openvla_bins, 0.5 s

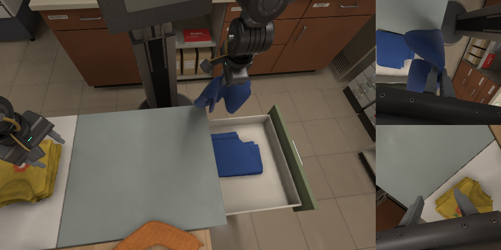R -368 71 516, -3 45 89, -40 81 -43, 64. L 113 -144 604, -7 20 98, -15 -97 18, 7. Base. Camera 1523, 3 -46 -89

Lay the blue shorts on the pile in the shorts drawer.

128 128 128 128 128 128 148 158 112 149 136 129 132 11 128 128 128
